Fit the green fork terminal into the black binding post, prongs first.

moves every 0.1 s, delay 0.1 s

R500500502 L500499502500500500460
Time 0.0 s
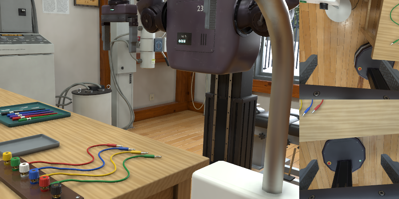C511 R478513501500600500430500572110e475417578 L538496396500600500430500572110e594428447

L500503503499499503460
L499509504497499508460e527508497
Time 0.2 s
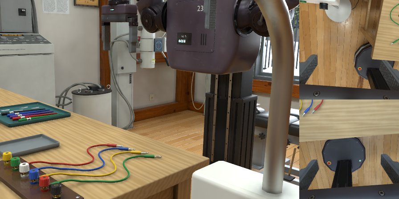C511 R478513501500600500430500572110e475417578 L538497396499600500430500572110e594428447

R501499501 L499515505496498513500e541515496
L498518506496498516500
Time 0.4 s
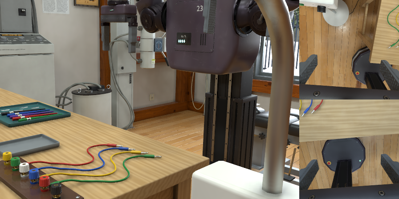C511 R478513501500600500430500572110e475417578 L538499396495600498430498571110e600429447

L495519507495498517500
L493520506494498517500
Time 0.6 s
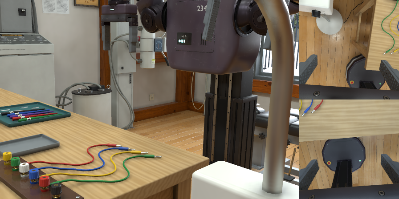C511 R478513501500600500430500572110e475417578 L537504397480598494429490570109e612435445

L492521506493499517460
L491521507493500517460
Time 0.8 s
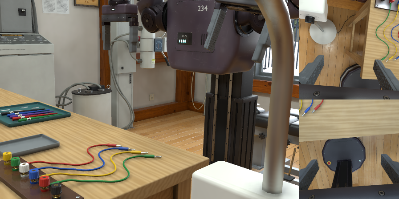C511 R479513501500600500430500572110e475417578 L536507398470595490430485570087e622444443

L489519507494501515460e527560491
L489518505494501513466e516565490
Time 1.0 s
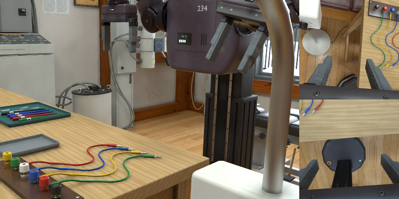C511 R478513501500600500430500572110e475417578 L534512399458589485432480570059e631457442

L490517504494500511500
L484520506493501512500e499586495
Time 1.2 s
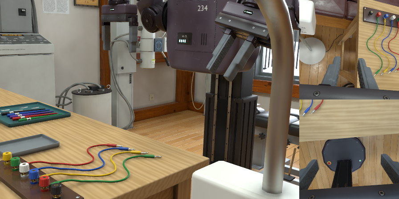C511 R478513501500600500430500572110e475417578 L531517400449584482435476572030e635471439

L477526506492502514500e496586505
L472531504492501513500
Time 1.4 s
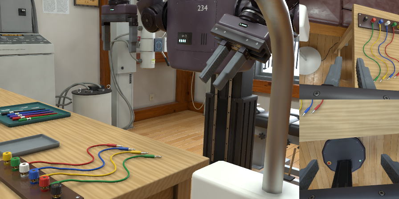C511 R478513501500600500430500572110e475417577 L526522401439576477439473574025e634491438

L466530503492500510500e493541508
L461527502493500507500e482534500
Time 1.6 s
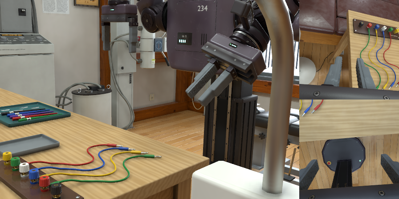C511 R478513501500600500430500572110e475417578 L520530402432568473442472576025e634505440

L456525500494500504500e471530493
L454523498496499500500e460528488
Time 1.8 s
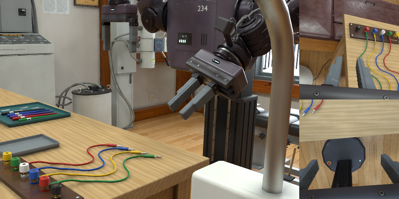C511 R478513501500600500430500572110e475417578 L511536402429564470443473578025e630513441

L454520498498498497500e449527486
L453518498499498494500
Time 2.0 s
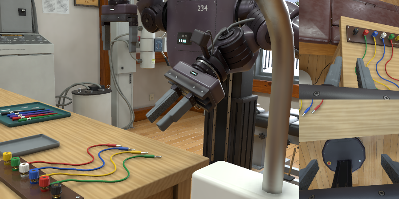C511 R478513501500600500430500572110e475417577 L500541401430564468442476578025e621519438

L453516498500497492500
L453514498501497489500
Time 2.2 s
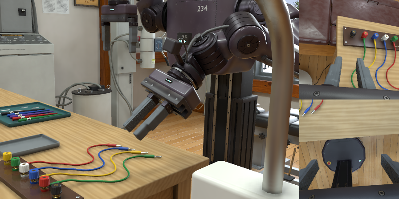C511 R478513501500600500430500572110e475417578 L493544400433566467440478577025e609525435

L454514498502497487500
L454513498502497485500
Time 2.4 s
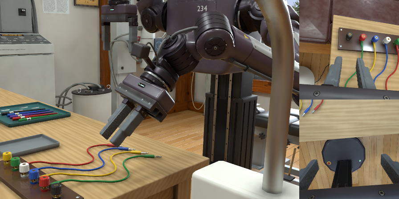C511 R478513501500600500430500572110e475417578 L482548400439572466437482575025e593527433

L455513498501497483500
L463510500500497485500
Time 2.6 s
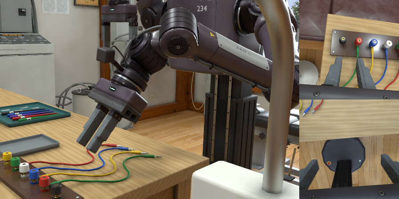C511 R478513501500600500430500572110e475417578 L469552399451580466433490574025e577525432

L474506501500498489500
L487503501500499494500
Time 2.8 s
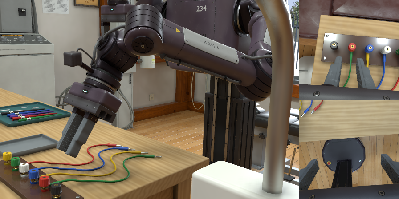C511 R478513501500600500430500572110e475417578 L461555399461585465431498572025e562520433

L497500500
L501499500
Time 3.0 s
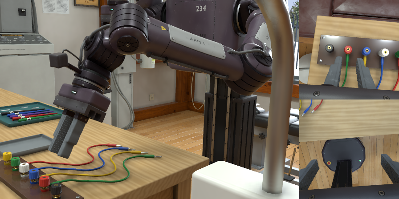C511 R478513501500600500430500572110e475417578 L458555399464586465431500572025e556517434

L501499500500500500500
hold
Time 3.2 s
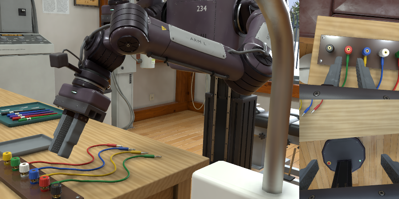C511 R478513501500600500430500572110e475417578 L458555399464586465431500572025e555517434

hold
L500505500
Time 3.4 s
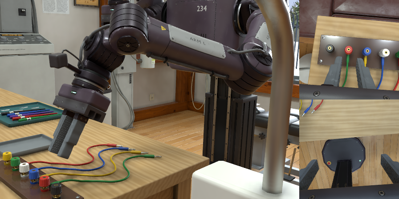C511 R478513501500600500430500572110e475417578 L458555399464587465431500572025e555517435

L499513498
L499519497
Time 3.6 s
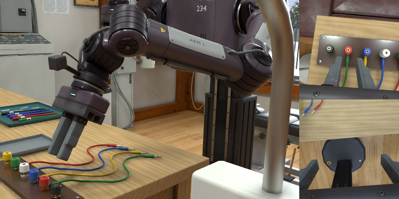C511 R478513501500600500430500572110e475417578 L458557398464587465431500572025e555517435

L498521497
L499519498
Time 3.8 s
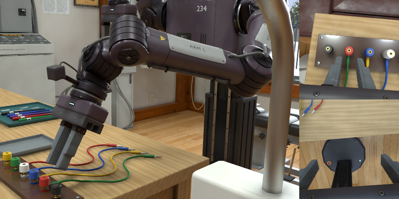C511 R478513501500600500430500572110e475417578 L458561398464587465431500572025e556518435

L499514499
L500510500
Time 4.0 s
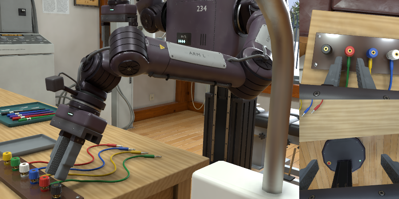C511 R478513501500600500430500572110e475417578 L457566397464587465431500572025e556519435

L501507501
L501503501
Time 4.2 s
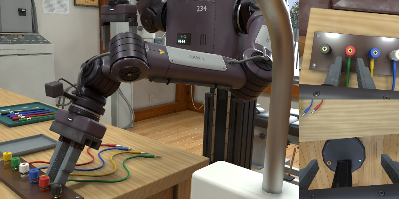C511 R478513501500600500430500572110e475417578 L457568397464587465431500572025e557520435

hold
hold
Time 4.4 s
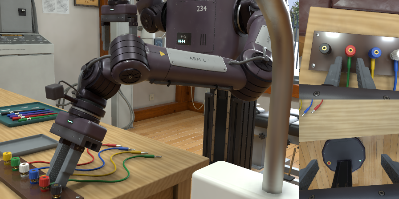C511 R478513501500600500430500572110e475417578 L457569396464587465431500572025e557520436

L501499501500500500476
hold
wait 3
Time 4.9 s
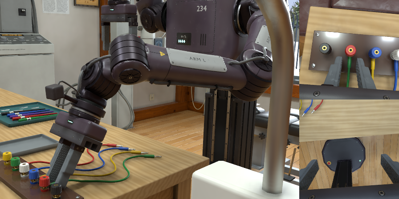C511 R478513501500600500430500572110e475417578 L457569396464587465431500572018e557520436

hold
hold
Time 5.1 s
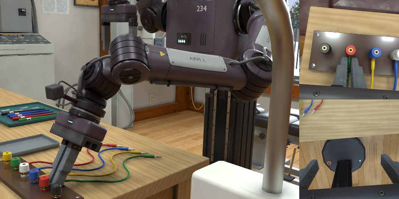C511 R478513501500600500430500572110e475417578 L457569396464587465431500572006e557520436

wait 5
L501498502
hold
hold
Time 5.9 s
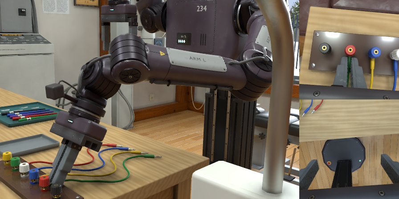C511 R478513501500600500430500572110e475417578 L457569397464587465431500572006e557520436

L503499503
L505498505
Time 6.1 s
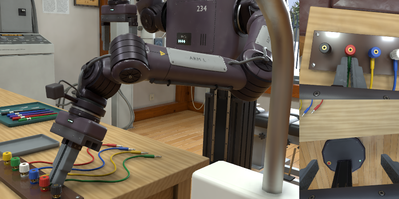C511 R478513501500600500430500572110e475417578 L457569397464587465431500572006e557520436

L506498507
L507498507
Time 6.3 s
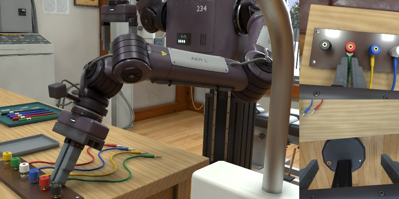C511 R478513501500600500430500572110e475417578 L458569398464587465431500572006e558521436

L508497507
L508494505
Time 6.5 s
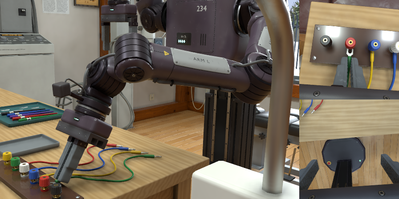C511 R478513501500600500430500572110e475417578 L460568399464586465431500572006e559522435

L507488501
L505482495
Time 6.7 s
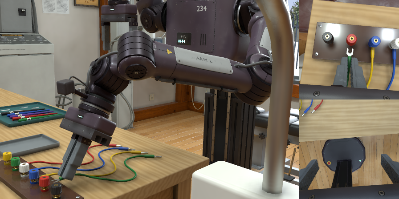C511 R478513501500600500430500572110e475417578 L461567400464586465431500572006e561523435

L504482487
L503485481
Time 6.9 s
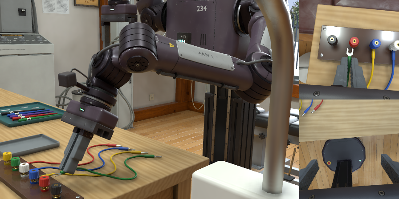C511 R478513501500600500430500572110e475417578 L462563398464586465431500572006e561521435

L501489478
L501493479
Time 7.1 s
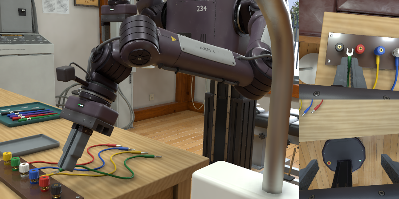C511 R478513501500600500430500572110e475417578 L462560393464587465431500572006e560519434

L506498491
L511502503
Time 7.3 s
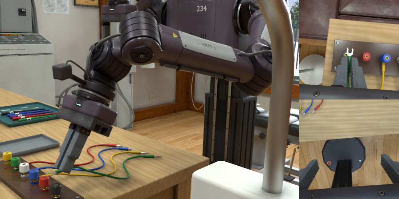C511 R478513501500600500430500572110e475417578 L463559389464587465431500572006e559517433

L513506510
L512510512
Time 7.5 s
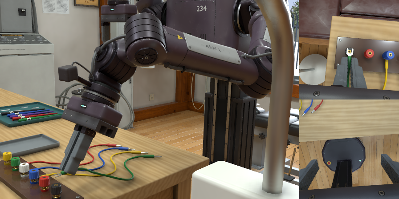C511 R478513501500600500430500572110e475417578 L465560390464587465431500572006e561518432

L508515509
L504517505
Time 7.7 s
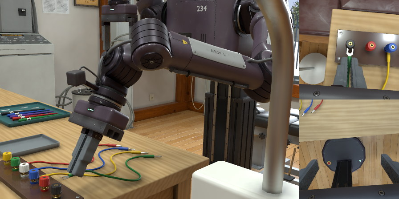C511 R478513501500600500430500572110e475417578 L468563393464586465431500572006e564520433

L501513501
L499508499
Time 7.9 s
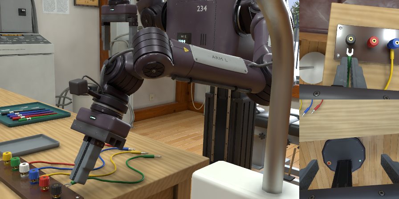C511 R478513501500600500430500572110e475417578 L468567393464587465431500572006e566522433

L498503499
L498500499
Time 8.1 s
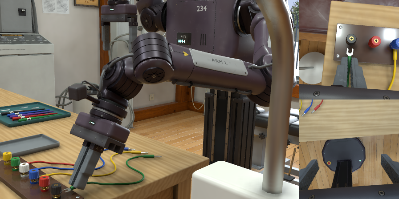C511 R478513501500600500430500572110e475417578 L468568392464587465431500572006e566523433

hold
hold
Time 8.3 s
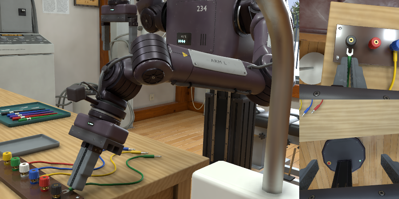C511 R478513501500600500430500572110e475417578 L467569392464587465431500572006e566523433

hold
L499498500
L498498498
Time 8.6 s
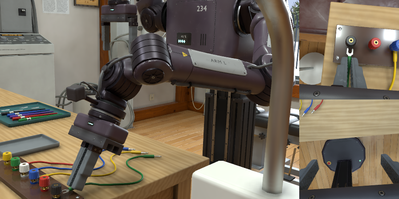C511 R478513501500600500430500572110e475417578 L467569392464587465431500572006e566522433

L497499498
L497500499
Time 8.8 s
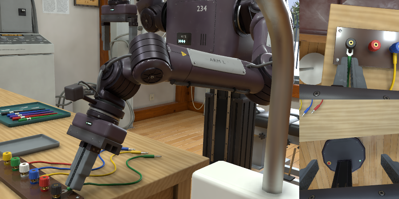C511 R478513501500600500430500572110e475417578 L466568391464587465431500572006e565522433

L497499499500499500500
L497498498500498500500
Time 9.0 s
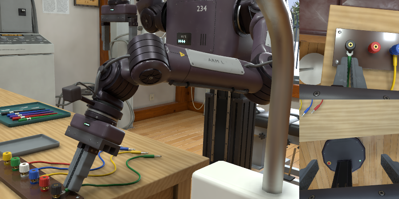C511 R478513501500600500430500572110e475417578 L466569391464587465430500572006e564522433

L497499497
L497499498500499500500
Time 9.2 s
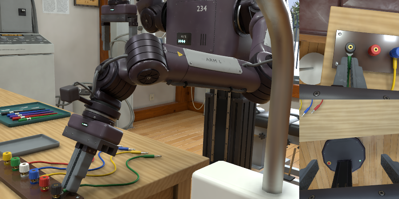C511 R478513501500600500430500572110e475417578 L465568390465587465429500571006e563521434

L498499499500499500500
L499499500
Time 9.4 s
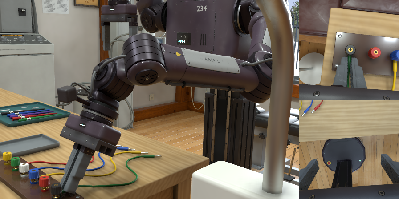C511 R478513501500600500430500572110e475417578 L464569389465587465429500570006e562521434

L499499500499499501500
hold
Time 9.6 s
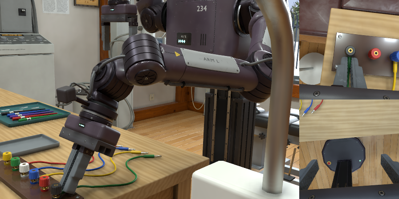C511 R478513501500600500430500572110e475417578 L464569389465587464429500570006e562521434

hold
L500499501500500500500
hold
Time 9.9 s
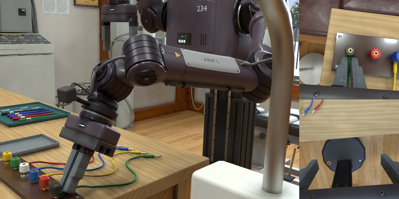C511 R478513501500600500430500572110e475417578 L464569389465587464428500570006e562521434

hold
L500499501500500501514
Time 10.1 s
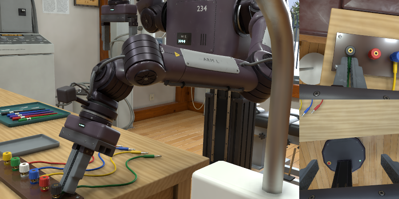C511 R478513501500600500430500572110e475417578 L464569389466587464428500570006e562521434

hold
hold
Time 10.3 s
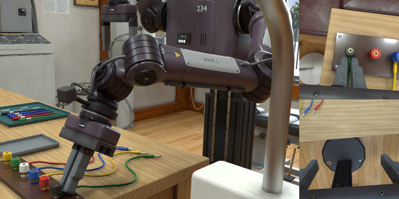C511 R478513501500600500430500572110e475417578 L464569389465587464428500569006e562521434

hold
L500498501
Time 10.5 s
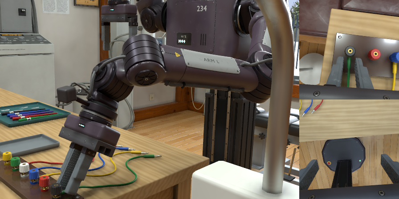C511 R478513501500600500430500572110e475417578 L464569389465586464428500569020e562521434

L501494502
L502488503
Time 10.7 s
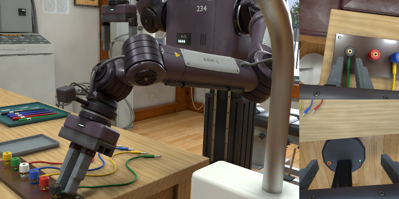C511 R478513501500600500430500572110e475417578 L464568389465586464428500570020e562521434

L504480504e497492497
L505474505e496489496
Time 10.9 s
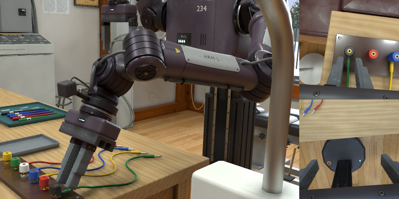C511 R478513501500600500430500572110e475417578 L464566389465586464428500570020e562520434

L506470506
L507470507
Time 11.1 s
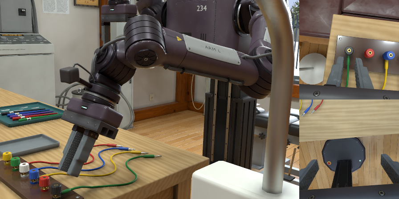C511 R478513501500600500430500572110e475417578 L465559391465586464428500570020e562518433

L506473507
L505479506
